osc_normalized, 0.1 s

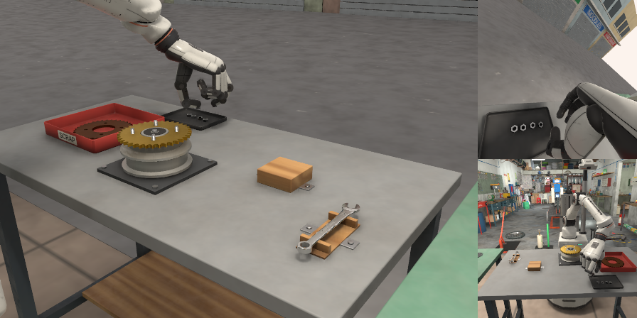R 821 135 48, 4 -3 -100, 80 -60 5, 11, tips 25 43 154, 25 90 156, 9 62 106, -14 57 94, -30 56 85. Base. Camera 18 -751 409, 66 64 -39, 69 -73 -1

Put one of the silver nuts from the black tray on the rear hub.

[0.000, 0.004, -0.002, 0.000, 0.000, 0.000, 0.84, 0.000, 0.000, 0.000, 0.000, 0.000, 0.000, 0.000, 0.000, 0.000, 0.000, 0.000, 0.000, 0.000, 0.000, 0.000, 0.000, 0.000, 0.000]
